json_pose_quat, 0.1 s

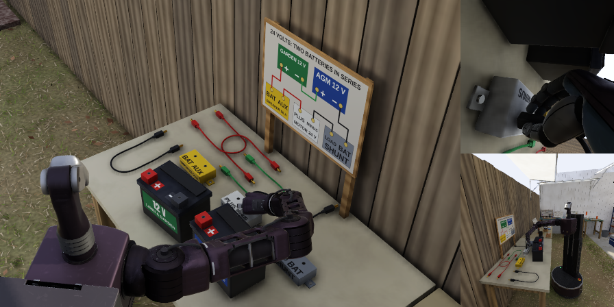R 568 -301 858, 70 15 -70, -18 98 4, 12, tips 12 27 104, 20 51 105, 5 54 107, -9 36 47, -18 35 42. Base. Camera -643 -388 2115, 75 9 -65, 12 -99 0
{"arm": {"position": [0.568, -0.301, 0.858], "rotation": [0.387, -0.074, 0.918, 0.051], "gripper": 0.012, "thumb": [0.012, 0.027, 0.104], "index": [0.020, 0.051, 0.105], "middle": [0.005, 0.054, 0.107], "ring": [-0.009, 0.036, 0.047], "little": [-0.018, 0.035, 0.042]}, "base": [0.000, 0.000, 0.000]}

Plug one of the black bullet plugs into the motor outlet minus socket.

{"arm": {"position": [0.567, -0.301, 0.860], "gripper": 0.032, "thumb": [0.012, 0.014, 0.104], "index": [0.020, 0.062, 0.106], "middle": [0.005, 0.065, 0.106], "ring": [-0.009, 0.035, 0.050], "little": [-0.018, 0.034, 0.045]}}
